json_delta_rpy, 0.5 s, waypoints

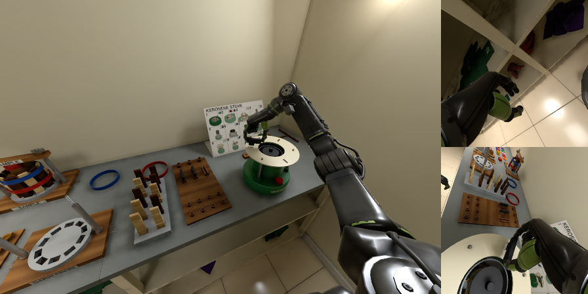R 562 -381 1095, 0 2 -100, 51 86 2, 38, tips 14 10 125, 14 81 125, 6 45 63, -10 43 56, -22 42 51. L 220 324 511, -13 20 -97, -99 6 14, 30, tips 15 -24 124, 23 -69 125, 6 -69 125, -10 -40 66, -21 -39 59. Base. Head -22 35. Camera 103 -35 1439, 76 -31 -57, -38 -93 0

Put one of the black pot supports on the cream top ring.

{"right": {"position": {"x": -1.0, "y": 2.5, "z": -20.1}, "rotation": {"roll": -0.3, "pitch": 1.1, "yaw": 0.0}, "grip": 0.24, "thumb": {"thumb_x": 0.9, "thumb_y": 23.0, "thumb_z": -3.0}, "index": {"index_x": 2.3, "index_y": -22.1, "index_z": -3.9}, "ring": {"ring_x": -0.1, "ring_y": 0.3, "ring_z": -0.4}, "little": {"little_x": 0.7, "little_y": -0.8, "little_z": 0.7}}, "left": {"position": {"x": -0.1, "y": 0.1, "z": 0.0}, "grip": 0.32, "thumb": {"thumb_x": 0.0, "thumb_y": 0.1, "thumb_z": 0.0}, "index": {"index_x": 0.0, "index_y": -0.4, "index_z": 0.0}, "middle": {"middle_x": -0.1, "middle_y": -0.1, "middle_z": 0.0}, "ring": {"ring_x": -0.1, "ring_y": 0.0, "ring_z": 0.0}, "little": {"little_x": 0.3, "little_y": -0.1, "little_z": 0.1}}}
